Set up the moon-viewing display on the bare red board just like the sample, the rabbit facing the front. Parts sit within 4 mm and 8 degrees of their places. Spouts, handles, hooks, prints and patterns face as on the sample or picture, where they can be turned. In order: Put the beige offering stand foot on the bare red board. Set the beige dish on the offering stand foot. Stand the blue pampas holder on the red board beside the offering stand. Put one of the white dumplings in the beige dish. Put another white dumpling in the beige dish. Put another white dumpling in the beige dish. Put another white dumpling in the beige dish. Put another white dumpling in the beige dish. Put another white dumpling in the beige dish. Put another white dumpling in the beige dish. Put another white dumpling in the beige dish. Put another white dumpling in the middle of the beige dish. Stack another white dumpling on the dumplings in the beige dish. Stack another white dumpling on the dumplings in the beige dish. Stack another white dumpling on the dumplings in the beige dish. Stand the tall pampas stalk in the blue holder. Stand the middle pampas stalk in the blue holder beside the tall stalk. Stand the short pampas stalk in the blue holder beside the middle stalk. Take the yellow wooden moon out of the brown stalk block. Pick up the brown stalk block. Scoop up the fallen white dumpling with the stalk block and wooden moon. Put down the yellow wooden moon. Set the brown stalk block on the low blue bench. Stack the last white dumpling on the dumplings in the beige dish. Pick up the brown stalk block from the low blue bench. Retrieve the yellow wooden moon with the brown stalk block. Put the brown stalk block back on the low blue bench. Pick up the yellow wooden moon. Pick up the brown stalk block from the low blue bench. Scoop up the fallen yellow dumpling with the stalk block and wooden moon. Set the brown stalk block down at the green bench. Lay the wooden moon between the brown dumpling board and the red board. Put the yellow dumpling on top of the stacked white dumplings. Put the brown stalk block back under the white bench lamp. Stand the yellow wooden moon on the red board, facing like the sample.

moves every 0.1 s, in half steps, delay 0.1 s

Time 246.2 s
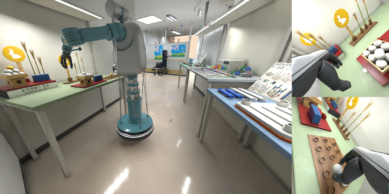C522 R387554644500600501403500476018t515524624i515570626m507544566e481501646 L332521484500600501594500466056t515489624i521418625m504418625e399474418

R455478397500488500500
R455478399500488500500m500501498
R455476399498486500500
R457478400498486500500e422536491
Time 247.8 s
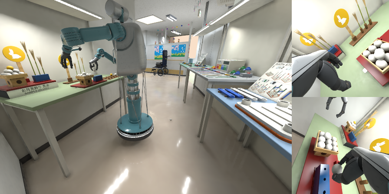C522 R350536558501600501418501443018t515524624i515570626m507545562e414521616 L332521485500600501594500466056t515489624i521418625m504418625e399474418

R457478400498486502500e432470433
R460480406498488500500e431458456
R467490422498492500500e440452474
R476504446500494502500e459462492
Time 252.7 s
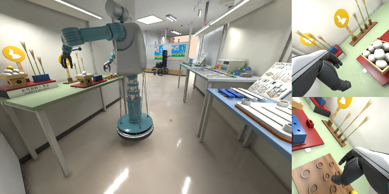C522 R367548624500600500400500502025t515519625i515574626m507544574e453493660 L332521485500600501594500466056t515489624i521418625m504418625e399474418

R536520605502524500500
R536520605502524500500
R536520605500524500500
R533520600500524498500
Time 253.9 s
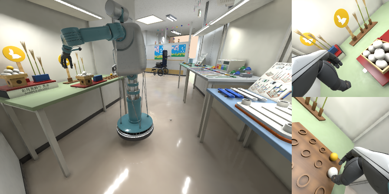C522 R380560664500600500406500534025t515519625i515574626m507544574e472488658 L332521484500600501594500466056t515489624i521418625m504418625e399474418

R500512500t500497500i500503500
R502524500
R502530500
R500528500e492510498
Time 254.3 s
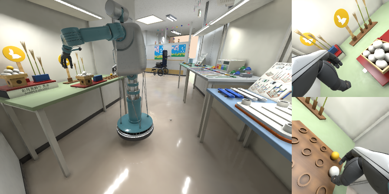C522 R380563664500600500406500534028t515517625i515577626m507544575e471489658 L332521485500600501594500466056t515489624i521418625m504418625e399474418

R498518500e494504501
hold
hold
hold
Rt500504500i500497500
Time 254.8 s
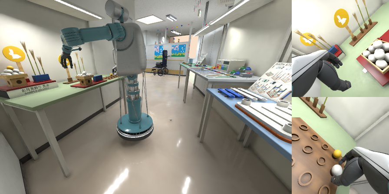C522 R380566664500600500406500534029t515517625i515577626m507544575e470491657 L332521485500600501594500466056t515489624i521418625m504418625e399474418

Rt500510500i500491500
Ri500490500
Rt500505499i500495499m500500499
Rt501506498i501494498m500500497
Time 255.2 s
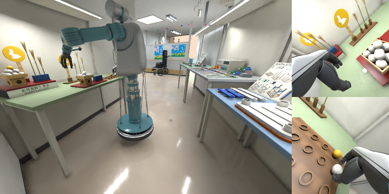C522 R380566664500600500406500534019t515523625i515571626m507544574e470491657 L332521484500600501594500466056t515489624i521418625m504418625e399474418

Rt501509498i501492498
R500498500i501492498m500500497
R500486500t501510498i501490498m500500497
R500470498t500510498m500500497
R497456483500498500500m500500497
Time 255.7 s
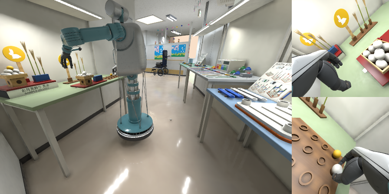C522 R380565664500600500406500534018t515524624i516570625m507544570e471490658 L332521485500600501594500466056t515489624i521418625m504418625e399474418

R491450464500494500500m500500497
R482456435500488500500
R477466412500486500500t501510498m500500497
R474470397500484500500
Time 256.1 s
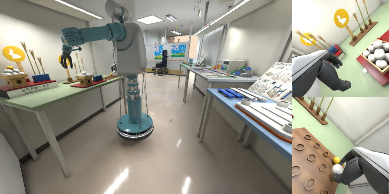C522 R378556656500600500404500529018t515524624i516570625m507544567e471488659 L332521485500600501594500466056t515489624i521418625m504418625e399474418

R474472395500482500500m500500497e455504509
R474472395500482500500
R472470394500482500500
R472470394498482500500
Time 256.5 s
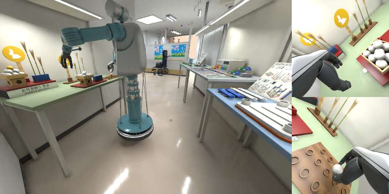C522 R373549634500600501402500517018t515524624i516570625m507544564e463489660 L332521485500600501594500466056t515489624i521418625m504418625e399474418

R474472395498482500500
R474472395498482500500
R473470393498482500500
R471470392500482500500
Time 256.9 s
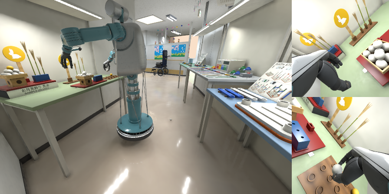C522 R367543612500600500400500505018t515524624i515570625m507544563e449497657 L332521485500600501594500466056t515489624i521418625m504418625e399474418

R471470392500482500500
R472470394498482500500
R474470395498482502500
R474472395500482502500
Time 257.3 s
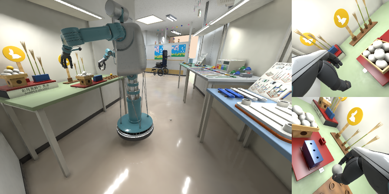C522 R361537589500600500400500491018t515524624i516570625m507544563e431511644 L332521485500600501594500466056t515489624i521418625m504418625e399474418

R473474393500484500500
R473476393498484500500
R473480393498482500500
R473486393500482500500
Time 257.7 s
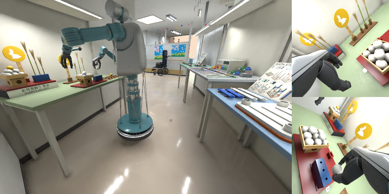C522 R356532566500600500402500479018t515524624i516570625m507544563e415516627 L332521484500600501594500466056t515489624i521418625m504418625e399474418

R473490391500482500500
R473494391498482502500
R473498393498484502500e456484426
R476506405500486500500e456474444
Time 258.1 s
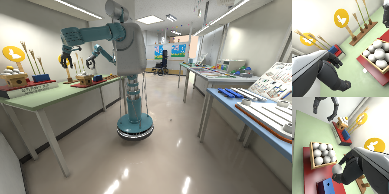C522 R350529543500600500406500466018t515524624i516570625m507544563e402516608 L332521484500600501594500466056t515489624i521418625m504418625e399474418

R481512423500488500500e465476460
R487522454498492502500
R494528480
R499520496
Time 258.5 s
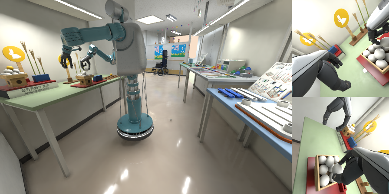C522 R346532527500600501409500458018t515524624i516570625m507544563e395512599 L332522484500600501594500466056t515489624i521418625m504418625e399475418

hold
hold
hold
R501510504
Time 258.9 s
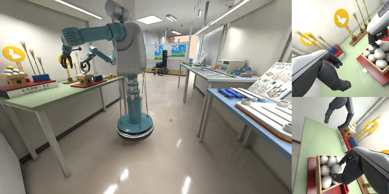C522 R346534526500600500409500458018t515524624i516570625m507544563e396513599 L332521485500600501594500466056t515489624i521418625m504418625e399474418

R503520505
R503524505
R502520502
hold
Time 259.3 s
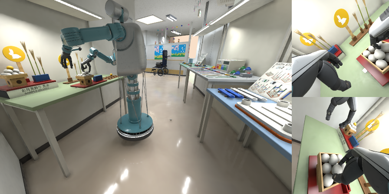C522 R346538527500600500409500458018t515524624i516570625m507544563e398514600 L332521485500600501594500466056t515489624i521418625m504418625e399474418

R500504500
hold
R500500500
Rt502508499i501493499m500501500
Rt500503500i500498500
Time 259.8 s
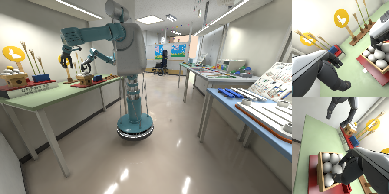C522 R346539527500600500409500458018t515524624i516570625m507544563e399514600 L332521484500600501594500466056t515489624i521418625m504418625e399474418

Rt500499500i500501500m500499500
Rt499498500i500501500m500499500
Rt499498500i500502500
Rt500498500
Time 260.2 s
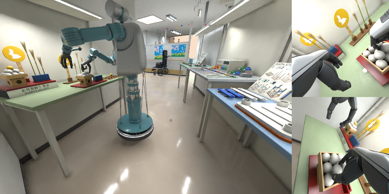C522 R346539527500600500409500458020t515523624i515571625m507544563e399514600 L332521484500600501594500466056t515489624i521418625m504418625e399474418

hold
Rt500498500m500500503
R500498500i500501500m500500506
R500486500m500500506
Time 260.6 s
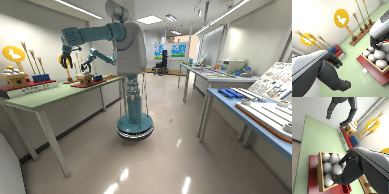C522 R346539527500600500409500458023t515521624i515573625m507544565e399514600 L332521485500600501594500466056t515489624i521418625m504418625e399474418

R500470500m500500506
R500448500m500500505
R500434500
R500440500m500500502e468466498
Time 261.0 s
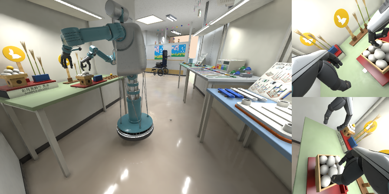C522 R346531527500600500409499458024t515520624i515573625m507543572e396513599 L332521485500600501594500466056t515489624i521418625m504418625e399474418

R500460500e468462508
R500480500e480476508
hold
hold
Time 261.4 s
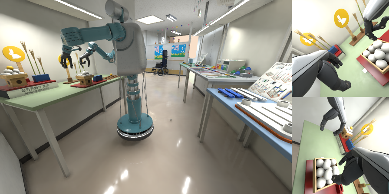C522 R346523527500600500409499458024t515520624i515574625m507543574e391507600 L332521485500600501594500466056t515489624i521418625m504418625e399474418

hold
B501497500
B503489500
B506477500
B509465501
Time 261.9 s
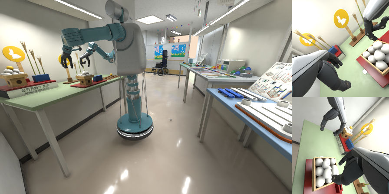C522 R346523529500600500409500458024t515520624i515574625m507543574e390507601 L331521487500600501594500466056t515489624i521418625m504418625e399474420

B512455501
B514447501
B515442501
B516440501
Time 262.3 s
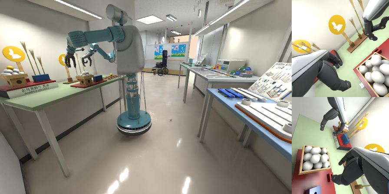C522 R340523550500600500409500458024t515520624i515574625m507543574e385507620 L325521508500600501594500466056t515489624i521418625m504418625e394474438

B516440501
B516442501
B514447501
B512454500
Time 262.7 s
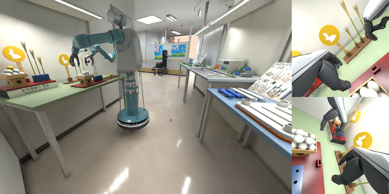C522 R333523576500600500409500458024t515520624i515574625m507543574e378507646 L318521534500600501594500466056t515489624i521418625m504418625e387474464

B510463500
B507474500
B504486501
hold
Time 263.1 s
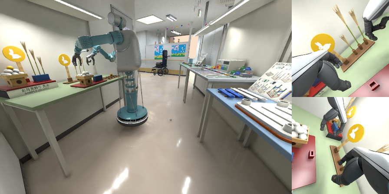C522 R328524591500600499409500458024t515520624i515574625m507543574e373507663 L314521549500600500594500466056t515489624i521418625m504418625e382474481

hold
hold
hold
hold
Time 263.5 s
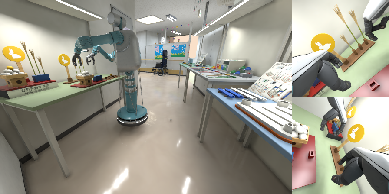C522 R328523590500600500410500457024t515520624i515574625m507543574e372507664 L314521548500600501594500466056t515489624i521418625m504418625e382474482

hold
hold
R510506502500496500500 L497488505502500500500t500494500i500505500m500505500
R523516507500492500500 L491472513504500499500t500488500i500511500m500510500
R545530511500484500500 L481450525507498497500t500487500i500512500m500512500
